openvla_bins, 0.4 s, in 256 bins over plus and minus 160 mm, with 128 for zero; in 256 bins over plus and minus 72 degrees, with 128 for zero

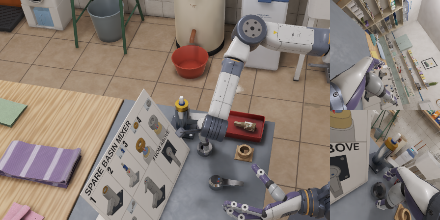R 138 113 1482, 7 68 73, -8 -73 68, 71, tips 15 4 125, 24 90 125, 6 90 126, -10 40 66, -22 39 59. L 186 184 1018, -78 -52 35, 62 -70 35, 96, tips 15 12 123, 21 -106 124, 4 -106 125, -13 -107 122, -28 -104 102. Camera 1218, -7 -68 -73

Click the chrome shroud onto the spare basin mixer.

130 142 144 128 128 128 143 128 137 128 128 118 128 128 118 128 128 128 128 128 128 128 128 128 128 128 128 128 255 128 128 128 128 128 128 128 128 128 128 128 128 128 128 128
